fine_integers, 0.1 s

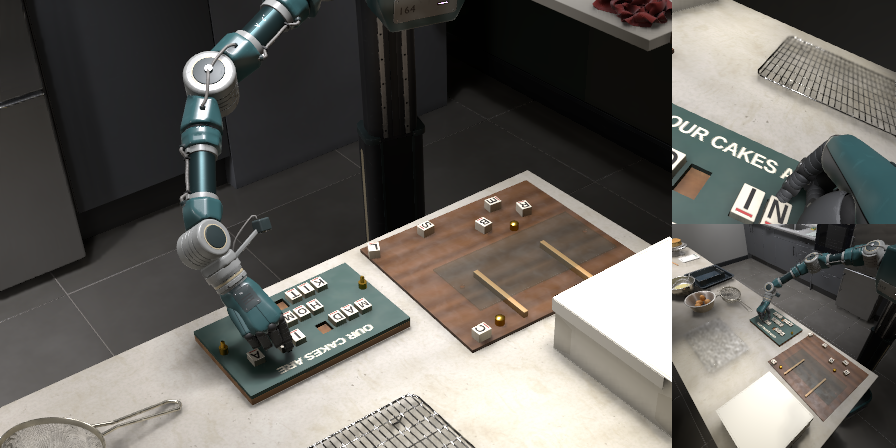R 570 -441 37, -7 29 -95, 96 27 1, 12, tips 17 27 124, 16 63 126, 7 45 63, -10 43 56, -22 42 51. Base. Camera 1990 -693 1268, -80 21 -57, 30 95 -7
57045,-44095,3668,-17524,-23013,-2730,1220,1713,2695,12433,1554,6325,12555,694,4505,6253,-1026,4296,5611,-2188,4157,5091,0,0,0

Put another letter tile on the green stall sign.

56997,-44127,3532,-17520,-23019,-2699,0,1713,2795,12433,1554,6225,12555,692,4511,6252,-1061,4242,5594,-2145,4158,5079,-18,-10,0
